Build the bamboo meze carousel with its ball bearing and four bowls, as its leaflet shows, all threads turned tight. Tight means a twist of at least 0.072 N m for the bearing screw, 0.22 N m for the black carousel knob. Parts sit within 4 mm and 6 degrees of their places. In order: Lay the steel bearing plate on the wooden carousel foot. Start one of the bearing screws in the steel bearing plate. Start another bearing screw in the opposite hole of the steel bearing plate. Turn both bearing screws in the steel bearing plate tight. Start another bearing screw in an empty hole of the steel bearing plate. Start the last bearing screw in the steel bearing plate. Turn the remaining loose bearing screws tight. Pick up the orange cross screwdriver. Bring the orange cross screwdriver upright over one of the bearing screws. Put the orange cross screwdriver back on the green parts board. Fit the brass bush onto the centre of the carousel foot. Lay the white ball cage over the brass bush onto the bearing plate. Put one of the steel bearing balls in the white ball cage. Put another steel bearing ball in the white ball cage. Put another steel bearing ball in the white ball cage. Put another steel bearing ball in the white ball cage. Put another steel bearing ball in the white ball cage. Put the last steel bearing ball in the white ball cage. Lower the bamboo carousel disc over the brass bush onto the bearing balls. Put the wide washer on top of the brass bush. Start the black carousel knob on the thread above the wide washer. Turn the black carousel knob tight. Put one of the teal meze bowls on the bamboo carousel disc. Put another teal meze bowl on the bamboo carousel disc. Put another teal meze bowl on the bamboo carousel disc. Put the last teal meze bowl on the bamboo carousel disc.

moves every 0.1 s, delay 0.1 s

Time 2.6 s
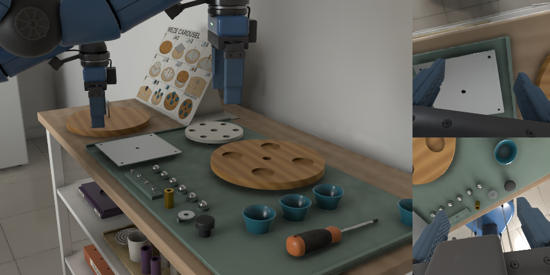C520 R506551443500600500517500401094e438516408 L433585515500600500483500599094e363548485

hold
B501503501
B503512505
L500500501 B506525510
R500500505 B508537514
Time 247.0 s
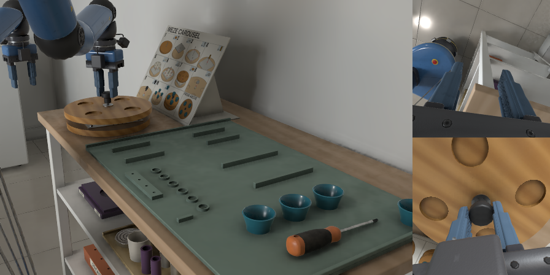C520 R426586577500600500405500532032e420533498 L348590623500600500574500568049e340545544

hold
R500501499
R500503499500504500500
R500502499500523500500
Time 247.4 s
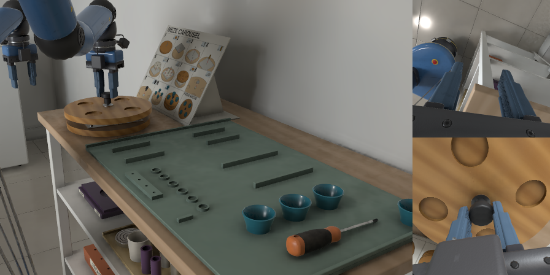C520 R426587577500600500406500535032e420533498 L348590623500600500574500568049e340545544

R500502499500543500500
R500502499500551500500
R500502499500553500500
R500502500500554500500
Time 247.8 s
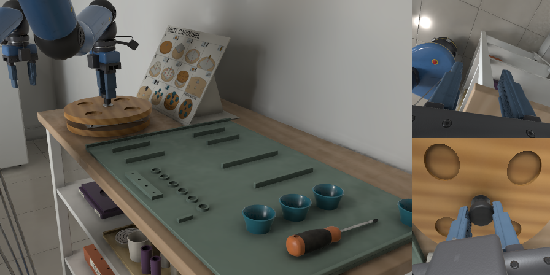C520 R426587577500600500453500588032e420533498 L348590623500600500574500568049e340545544

R500502500500554500500
R500502500500554500500
R500502500500554500500
R500502500500554500500
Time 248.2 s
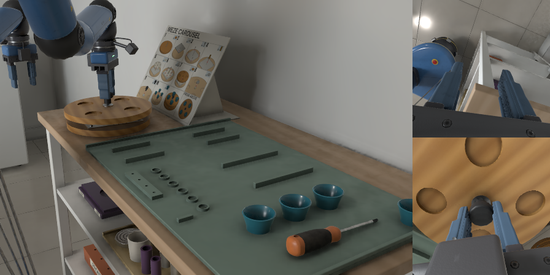C520 R426587577500600500533500595032e420533498 L348590622500600500574500568049e340545544

R500502500500554500500
R500502500501553500500
R500502501501553500500
R500502501500554500500
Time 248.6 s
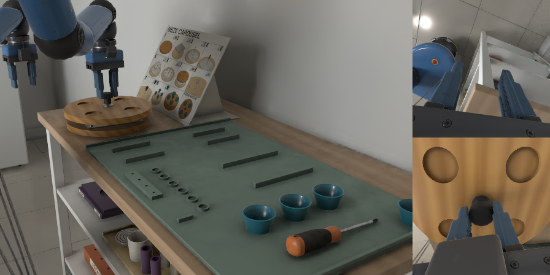C520 R426587577500600500591500541032e420533498 L348590622500600500574500568049e340545544

R500502501500554500500
R500502501500554500500
R501502501500554500500
R501502501500554500500
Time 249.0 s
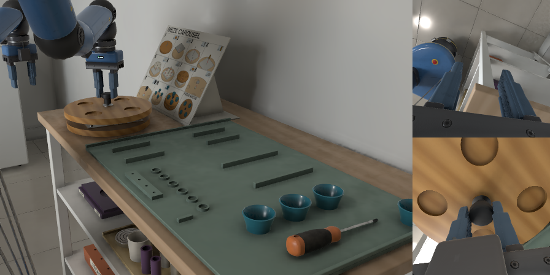C520 R425587577500600500587500451032e420533498 L348590622500600500574500568049e340545544

R501501501500554500500
R501501501500554500500
R501501501500554500500
R501501501500553499500
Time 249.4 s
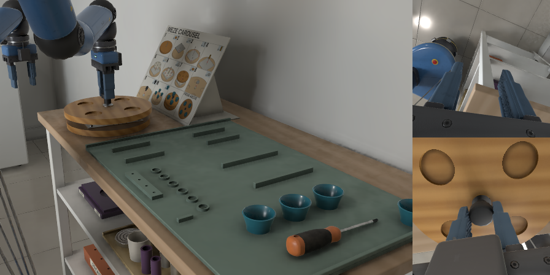C520 R425587577500600500533500406032e420533498 L348590622500600500574500568049e340545544

R501501500500553499500
R501501500500554500500
R501501500500554500500
R501501500500554500500
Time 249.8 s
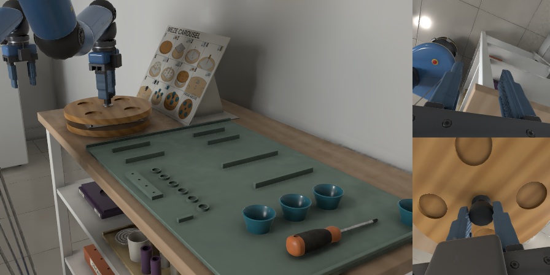C520 R425587577500600500454500411032e420533498 L348590623500600500574500568049e340545544

R501501500500553500500
R501501500500553500500
R501501499500550500510
R501501499500531500509
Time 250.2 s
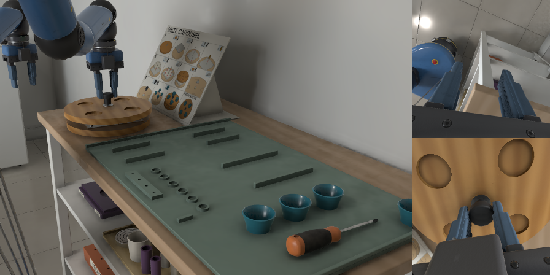C520 R425587577500600500403500477032e420533498 L348590623500600500574500568049e340545544

hold
hold
R500500500500500500500
hold
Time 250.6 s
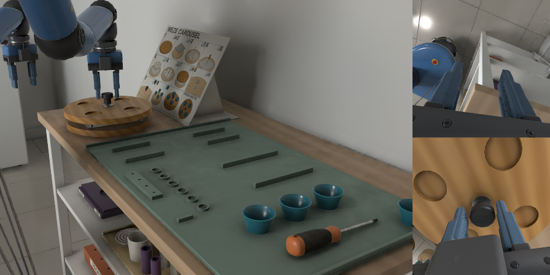C520 R426587577500600500402500480041e420533497 L348590623500600500574500568049e340545544

hold
hold
R500499500
R500499500
R499499500
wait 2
